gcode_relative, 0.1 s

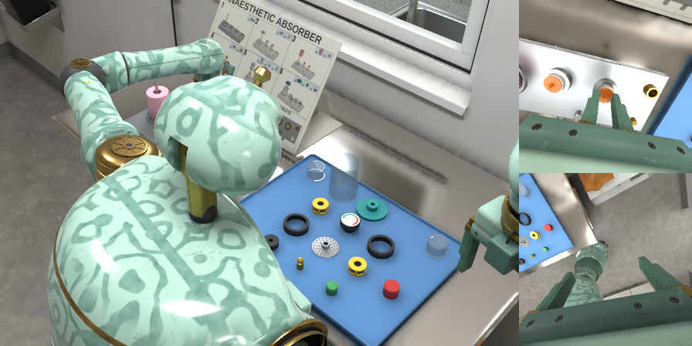R 331 -279 361, 0 0 -100, -5 -100 0, 110. L 397 548 85, 0 0 -100, 15 -99 0, 21. Base. Camera -208 -497 993, 44 61 -66, 81 -58 0

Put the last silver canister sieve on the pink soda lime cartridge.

T2 G91 G1 X0.5 Y-8.2 Z7.5 A0.0 B0.0 C0.0 S35.7
